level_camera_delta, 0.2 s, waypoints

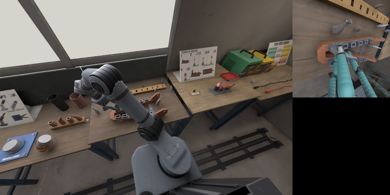R -223 620 444, 35 90 25, 32 -36 87, 43. Base. Camera 728, 0 76 65, 100 0 0

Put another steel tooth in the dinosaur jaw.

R500500500500500500503 B500500500
